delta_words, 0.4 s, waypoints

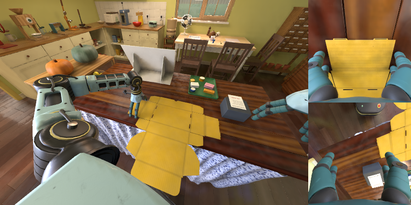R 435 307 200, 0 100 0, -78 0 63, 112, tips 19 -66 131, 19 66 131, -19 66 131, -19 -66 131. L -101 510 457, 1 100 0, 33 0 94, 112, tips 19 82 121, 19 -82 121, -19 -81 121, -19 82 121. Base. Head 39 45. Camera 1414, 0 71 70, 100 0 0

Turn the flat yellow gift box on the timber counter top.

R right 0 tipaway 0 L left 1 down 2 ccw 1t500498501i500503502m500502501r500497502 B500500500
